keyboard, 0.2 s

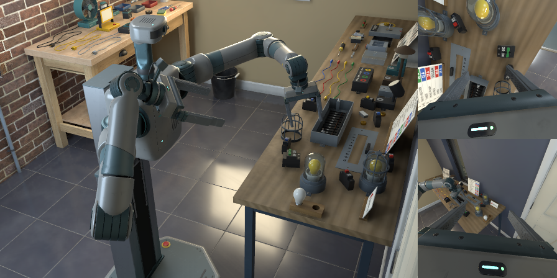R -13 598 1125, 83 43 35, 27 23 -93, 128. L 372 951 1632, 22 97 2, -97 22 3, 109. Base. Camera 1155, -2 53 85, 100 4 0

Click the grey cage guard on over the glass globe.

L> a2 w37 k5 q19 l4 z5
